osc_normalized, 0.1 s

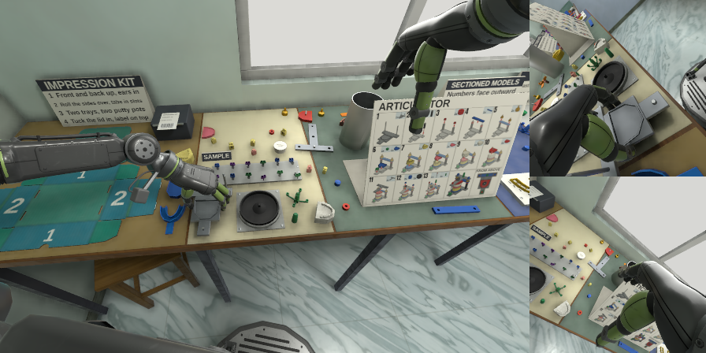R 446 -131 359, -1 0 -100, 96 27 -1, 96, tips 15 -12 123, 21 106 124, 4 106 125, -13 107 122, -28 104 102. L 407 225 29, 0 0 -100, -21 98 0, 69, tips 16 -4 124, 24 -88 125, 7 -88 125, -10 -42 56, -22 -42 51. Base. Camera 98 14 562, 63 11 -77, 17 -98 0

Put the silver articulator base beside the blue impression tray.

[0.000, 0.000, 0.000, 0.000, 0.000, 0.000, -1.00, 0.000, 0.000, 0.000, 0.000, 0.000, 0.000, 0.000, 0.000, 0.000, 0.000, 0.000, 0.000, 0.000, 0.000, 0.000, 0.001, -0.001, -0.018, 0.000, 0.000, 0.000, -0.14, 0.000, 0.000, 0.000, 0.000, 0.000, 0.000, 0.000, 0.000, 0.000, 0.000, 0.000, 0.000, 0.000, 0.000, 0.000, 0.000, 0.000, 0.000]
